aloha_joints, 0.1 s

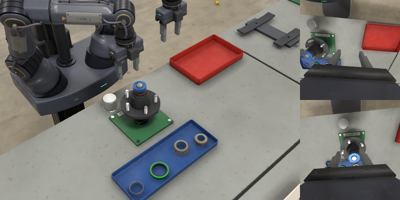R joints -25 34 23 79 -26 86 52, 420 26 231, 0 0 -100, -1 100 0, 60. L joints -19 5 -9 91 -19 88 11, 393 248 269, 0 0 -100, 0 100 0, 58. Torso joints 494. Base. Camera 1170 -499 994, -55 45 -70, 64 76 -1
[-0.325, 0.082, -0.150, 1.591, -0.334, 1.536, 0.197, 0.53, -0.445, 0.586, 0.409, 1.376, -0.459, 1.497, 0.913, 0.54, 0.494, 0.000, 0.000, 0.000]

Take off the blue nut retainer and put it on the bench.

[-0.325, 0.081, -0.150, 1.592, -0.333, 1.537, 0.197, 0.53, -0.453, 0.682, 0.386, 1.249, -0.488, 1.517, 0.874, 0.54, 0.494, 0.000, 0.000, 0.000]
